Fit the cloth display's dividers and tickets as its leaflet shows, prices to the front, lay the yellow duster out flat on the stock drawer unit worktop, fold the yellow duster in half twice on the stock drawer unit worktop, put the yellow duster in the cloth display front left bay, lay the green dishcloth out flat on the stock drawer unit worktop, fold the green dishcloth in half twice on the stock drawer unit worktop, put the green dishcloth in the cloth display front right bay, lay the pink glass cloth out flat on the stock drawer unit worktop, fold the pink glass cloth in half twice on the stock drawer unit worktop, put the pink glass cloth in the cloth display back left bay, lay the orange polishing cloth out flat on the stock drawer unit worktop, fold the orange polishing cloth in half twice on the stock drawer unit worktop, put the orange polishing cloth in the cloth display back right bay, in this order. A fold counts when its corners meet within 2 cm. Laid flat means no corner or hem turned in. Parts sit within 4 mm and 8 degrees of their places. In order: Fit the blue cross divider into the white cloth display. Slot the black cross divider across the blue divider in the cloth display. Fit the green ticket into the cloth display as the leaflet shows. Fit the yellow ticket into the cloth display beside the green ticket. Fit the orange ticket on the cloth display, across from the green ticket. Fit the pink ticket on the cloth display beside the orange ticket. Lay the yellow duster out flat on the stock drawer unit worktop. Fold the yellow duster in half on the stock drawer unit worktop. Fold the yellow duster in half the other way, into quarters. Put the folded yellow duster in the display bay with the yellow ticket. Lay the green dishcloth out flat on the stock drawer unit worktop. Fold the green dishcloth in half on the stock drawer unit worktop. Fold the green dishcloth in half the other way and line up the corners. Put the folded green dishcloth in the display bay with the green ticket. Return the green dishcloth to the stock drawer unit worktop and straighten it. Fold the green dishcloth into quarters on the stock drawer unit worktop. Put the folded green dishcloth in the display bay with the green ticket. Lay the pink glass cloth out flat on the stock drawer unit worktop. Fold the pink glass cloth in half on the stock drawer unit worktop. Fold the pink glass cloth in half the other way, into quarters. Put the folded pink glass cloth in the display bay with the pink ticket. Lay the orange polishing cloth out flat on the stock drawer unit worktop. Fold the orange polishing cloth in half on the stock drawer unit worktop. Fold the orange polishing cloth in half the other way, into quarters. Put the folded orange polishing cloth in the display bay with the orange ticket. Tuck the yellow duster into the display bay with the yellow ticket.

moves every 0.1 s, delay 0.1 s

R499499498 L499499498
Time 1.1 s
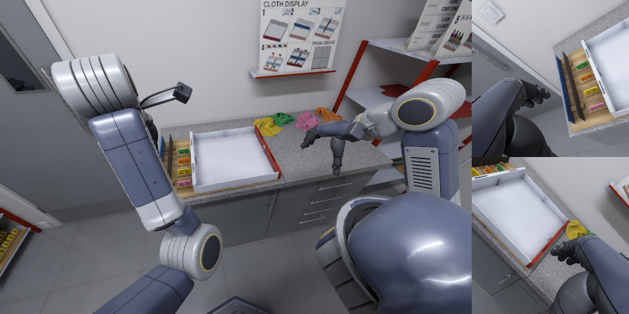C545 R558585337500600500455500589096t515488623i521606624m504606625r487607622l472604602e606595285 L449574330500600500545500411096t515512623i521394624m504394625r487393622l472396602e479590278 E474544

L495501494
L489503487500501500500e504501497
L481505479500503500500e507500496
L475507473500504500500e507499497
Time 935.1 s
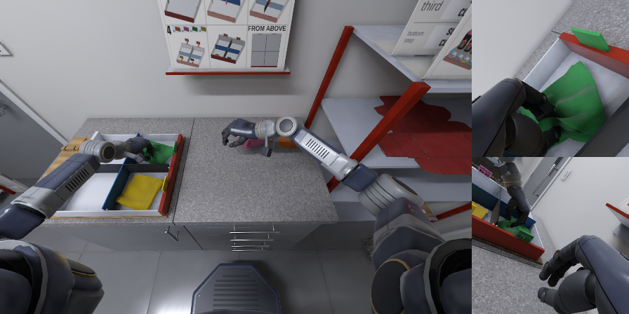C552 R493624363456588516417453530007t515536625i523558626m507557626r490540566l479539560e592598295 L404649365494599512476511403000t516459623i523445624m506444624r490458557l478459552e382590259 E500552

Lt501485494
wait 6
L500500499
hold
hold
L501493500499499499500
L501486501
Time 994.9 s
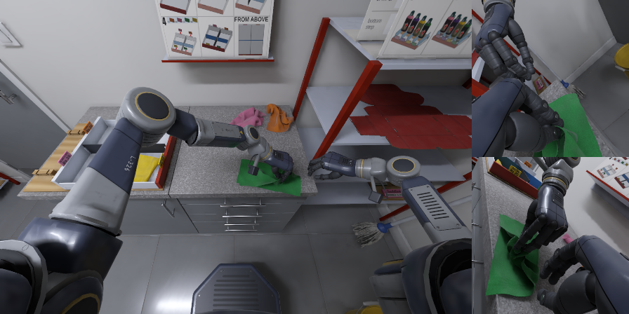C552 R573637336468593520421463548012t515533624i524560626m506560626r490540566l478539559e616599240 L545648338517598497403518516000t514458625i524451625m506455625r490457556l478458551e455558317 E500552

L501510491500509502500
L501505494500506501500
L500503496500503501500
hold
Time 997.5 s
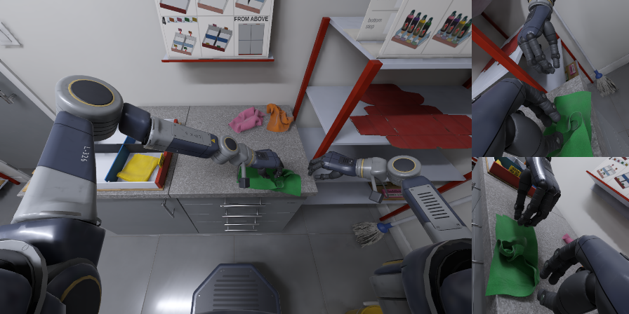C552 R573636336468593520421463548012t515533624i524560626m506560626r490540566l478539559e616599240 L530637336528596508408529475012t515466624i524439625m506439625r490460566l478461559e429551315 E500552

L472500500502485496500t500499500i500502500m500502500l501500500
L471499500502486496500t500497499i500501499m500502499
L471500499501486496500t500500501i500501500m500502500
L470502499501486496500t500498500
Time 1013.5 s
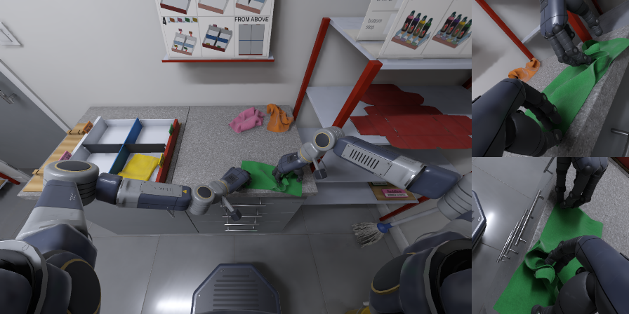C552 R553649338524597496404525516054t515512625i524581626m506581625r490540566l479539560e615577282 L509654335527591531439541432005t515463625i524443625m506443625r490460566l479461559e406588298 E500552

R508502498t500505500i500497500m500497500r500500499
R508501497t500501500r500500501
R507501497t500505499i500498499m500498499r500500499
R507501497t500499500i500499500m501500500r500500501
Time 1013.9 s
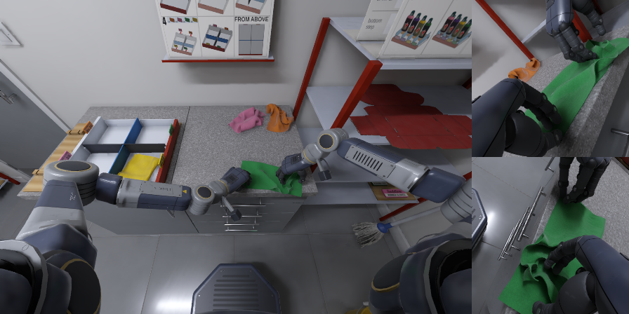C552 R556650337524597496404524516047t515517625i524578626m506578625r490540566l479539560e616578279 L509654335527591531439541432005t515463624i524443625m506443625r490460566l479461559e406588298 E500552

R507500497t500499500i500499500m500499500
R507500496t500499500i500501500m500501500
R505500497i500499500m500498500e503498497
R504500498e502498499
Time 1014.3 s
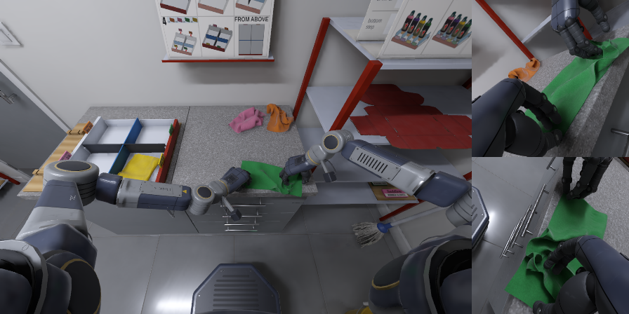C552 R559651336524597496404524516046t515517624i524577625m506578625r490540567l479539560e617578278 L509654335527591531439541432005t515463624i524443625m506443625r490460566l479461559e406588298 E500552

Rr500500499e501499499
L499503499
R499500499
Lt499512502
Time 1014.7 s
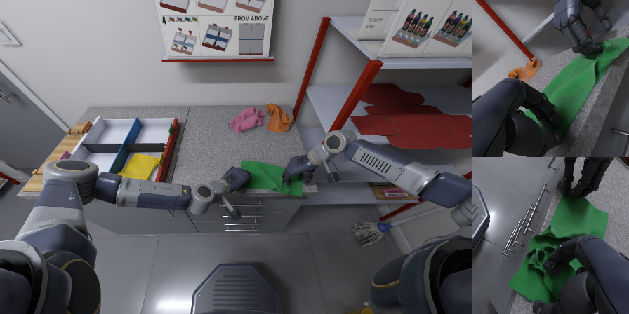C552 R561650336524597496404525516044t515518624i524577625m506576625r490540566l479539560e618577277 L509654335527591530439541432005t515463624i524443625m506443625r490460566l479461559e406588298 E500552

hold
hold
R498499498501504501500
R497499497501508503500 Lt500511502
R497499496502511504500t500505500i500497500m500498500l500500499
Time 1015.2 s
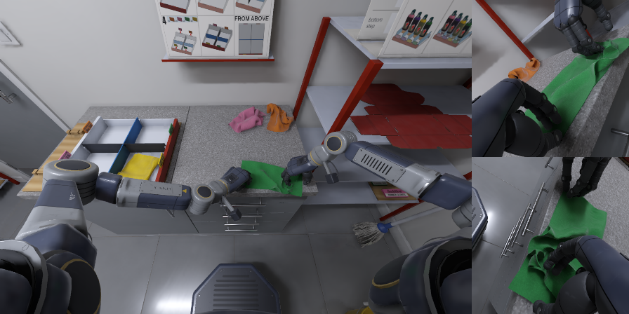C552 R560650336522597495405522522044t515518624i524577625m506576625r490540566l479539560e619578275 L509654335527591530439541432005t515463624i524443625m506443625r490460566l479461559e406588298 E500552

R496499495502514504500t500499500i500499500m500500501l499500500
R495499495502515504500t500505500i500497500m500497500e505502486
R495499495502516505500t500499500i500499500m500499500e505502486
R495500495502516505500t500505500i500498500m500497499l501500499 Lt500510502
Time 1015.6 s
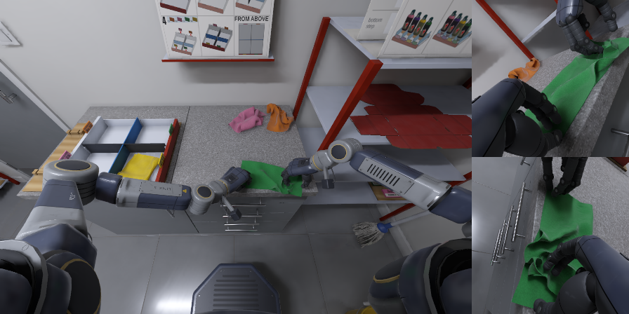C552 R558650334514599494411515543038t515521624i524574625m506574625r490540566l478539560e621579268 L509654335527591531439541432005t515463624i524443625m506443625r490460566l479461559e406588298 E500552

R495500494502515504500t500499500i500499500m500499500l501500500
R495500495503515503500t500504500i500498500m500498500
R495501495503516503500t500501500i500498500m500498500
R494501494503516503500t500505500i500498500
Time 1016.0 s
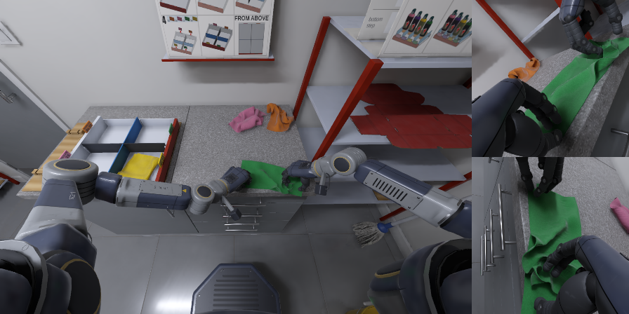C552 R556650332507600495423509563034t515523624i524572625m506572625r490540566l479539559e623581262 L509654335527591530439541432005t515463624i524443625m506443625r490460566l479461559e406587298 E500552

R494502493503515503500t500501500i500497500m500497500 Lt499510503
R495501494503515503500t500504500
R495501495503515503500t500501500i500498500m500498500e497514485 Lt500509502
R495501496502512502500t500504499i500498499m500498499 L499503499
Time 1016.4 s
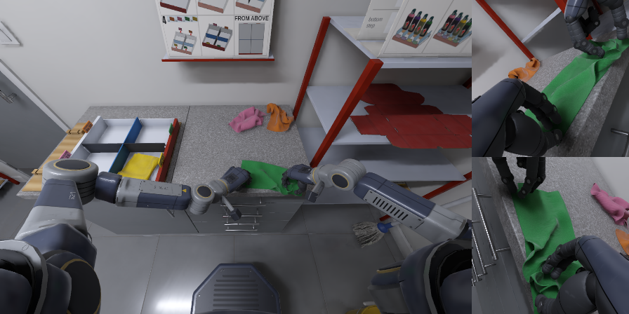C552 R554651330502600499440502580028t515526624i524569625m506569625r490540566l479539559e622587254 L509654335527591530439541432005t515463625i524443625m506443625r490460566l479461559e406587298 E500552

R496500497502508501500t500499500i500499500m500499500 Lt500510502
R498500498501505501500
hold
hold
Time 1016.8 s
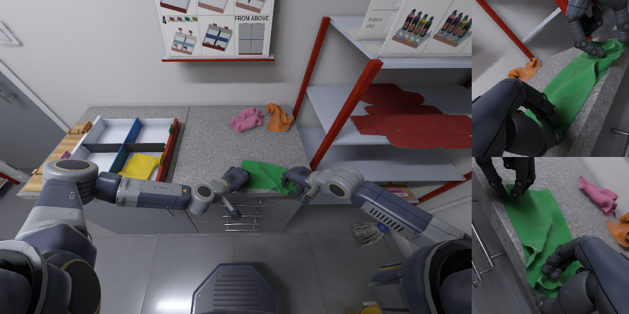C552 R553652329500600500447500584027t515526624i524568625m506568625r490540566l479539559e621590251 L509654335527591530439541432005t515463625i524443625m506443625r490460566l479461559e406587298 E500552

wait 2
R502500501
R503499503
R503499502t500505499i500498499m500498499l500500499
R502499500t500503500i500497500m500497500l500500501 Lt500510501
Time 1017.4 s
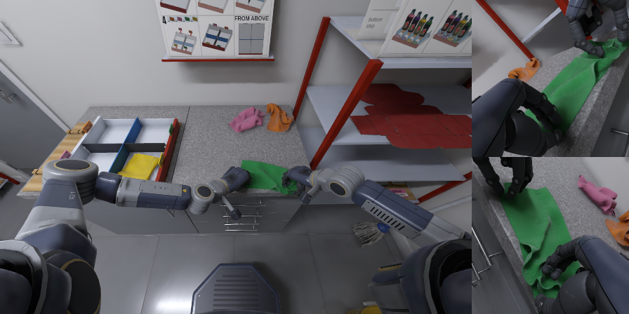C552 R554651330500600500446500584027t515526624i524568625m506568625r490540566l479539559e621590252 L509654335527591530439541432005t515463625i524443625m506443625r490460566l479461559e406587298 E500552

Ri500499500m500499500l500500501
R500499499t500506499i500497500m500497500r500500498l500500498
R500499498t500503500i500496500m500496500r500500501l500500499
R500500497t500503500r500500501 Lt499509502
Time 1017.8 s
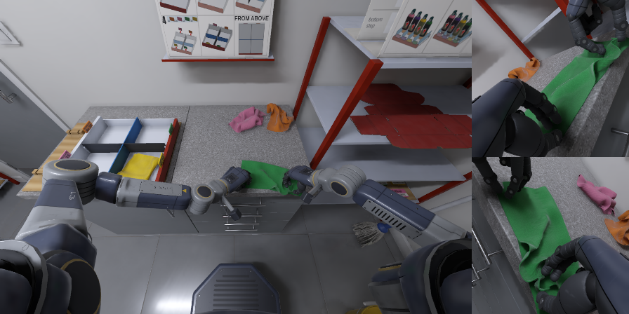C552 R554651330500600500446500584017t515532624i524564625m506564625r490540565l479539558e621589251 L509654335527591530439541432005t515463624i524443625m506443625r490460566l479461559e406587298 E500552

R500500497t500501501i500496501m500496501l500500501 L499503498
Rt500502500i500496500m500496500
Rt500503500i500495500m500495500 Lt500508502
Rt500504500i500494500m500495500 Lt500508503
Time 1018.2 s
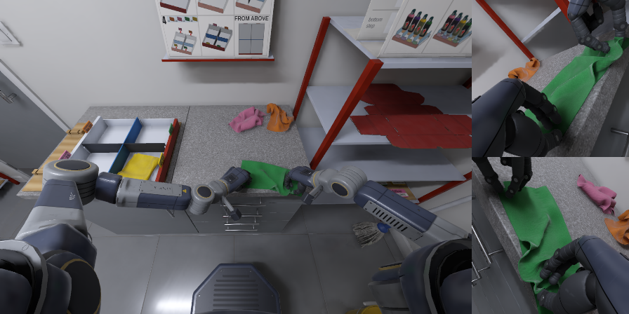C552 R555651330500600500446500584010t515534624i524559625m506559625r490540566l479539559e622589251 L509654335527591530439541432005t515463624i524443625m506443625r490460566l479461559e406588298 E500552

Ri500495500m500495500
R500499499t500504500i500494500m500495500 L499503499
Rt499504500i500494499m500495500
R500500499t499504500i500494499m500495500
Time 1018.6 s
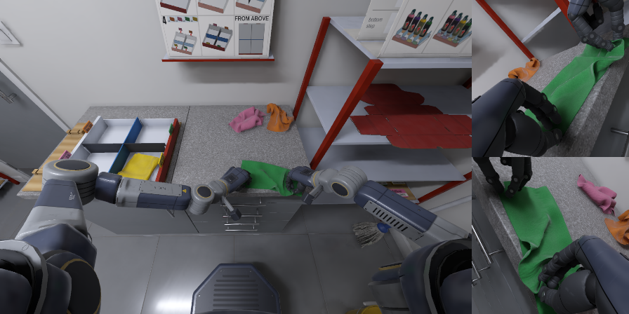C552 R555651330500600500446500584001t516538624i524553626m506553625r490540566l479539559e622589251 L509654335527591530439541432004t515462625i524443625m506443625r490460566l479461559e406587298 E500552

Rt500504500i500494499m500495500
Rt500505500m500495500 Lt500510502
Rt500506500
Rt500508499 L499503499
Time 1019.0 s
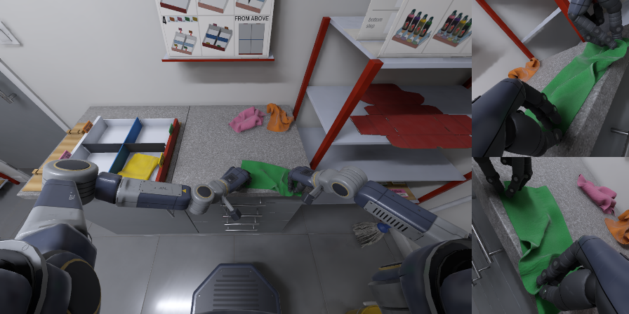C552 R555651329500600500446500584000t514539626i525548625m507548626r490540566l479539559e622589251 L509654335527591530439541432004t515462625i524443625m506443625r490460566l479461559e406587298 E500552

Ri499498499m500497498
Rt502512495i498495498m499494496r500500499l500500499
R499499499t502518493i497493497m499491495r500500497l500500497 Lt500510501
Rt503521491i496492496m498490494l501500497
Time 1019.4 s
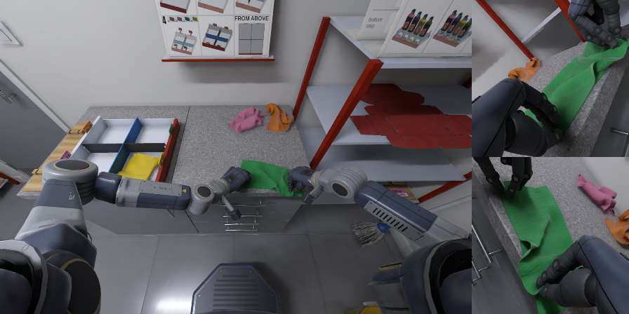C552 R555651329500600500446500584000t514540625i524546624m507547626r490540565l479539558e622589251 L509654335527591530439541432004t515462624i524443625m506443625r490460566l479461559e406587298 E500552

Ri497493497m498491495r500500497 Lt500511501
Rr500500497l501501498
Rr500500497l500500498 Lt499510502
Rr500500497l500500498
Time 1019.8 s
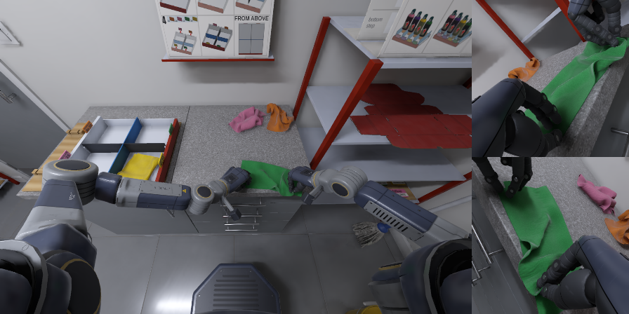C552 R555651329500600500446500584000t514541625i523545624m507547626r490540561l479540555e622589250 L509654335527591530439541432006t515464623i524443625m506443625r490460566l479461559e406587298 E500552

Rr500500497l500500498 L499503499t499509503
Rl500501498
R501498500501501500500r500501498l500501498
R503496500502503501500r500501498 Lt499509502
